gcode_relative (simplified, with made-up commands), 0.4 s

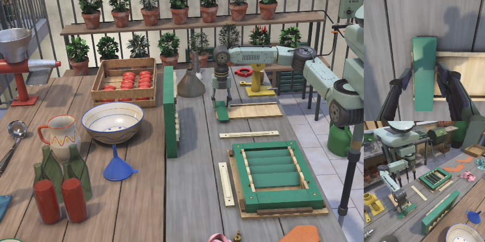R 667 -378 898, 0 0 -100, -100 0 0, 54. Base. Camera 866 1417 1848, 0 -87 -50, -100 3 -5

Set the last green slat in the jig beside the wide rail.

G91 G1 X0.3 Y0.1 Z-4.8 A0.0 B0.0 C-0.5 S38.9
